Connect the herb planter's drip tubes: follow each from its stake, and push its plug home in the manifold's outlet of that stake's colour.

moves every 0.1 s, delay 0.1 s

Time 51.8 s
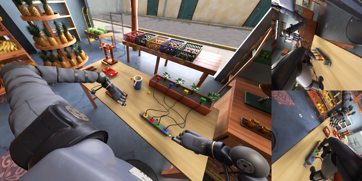C546 R554627278502597526412489546038t515511614i515583615m506543574r490540566l478539560e579627193 L476630348551584518453510588039t515490614i515416615m507456574r490460566l479461559e391551319

hold
hold
hold
hold
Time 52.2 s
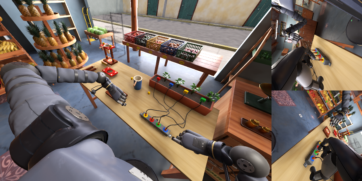C546 R554627279502597526412489546038t515511614i515583615m506543574r490540566l478539560e580627194 L476630348551584518453510588039t515490614i515416615m507456574r490460566l479461559e391551319

hold
hold
hold
hold
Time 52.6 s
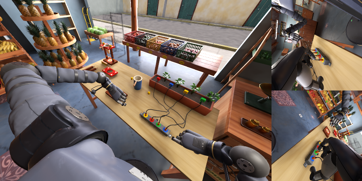C546 R554627279502597526412489546038t515511614i515583615m506543574r490540566l478539560e579627194 L476630348551584518453510588039t515490614i515416615m507456574r490460566l479461559e391551319

done
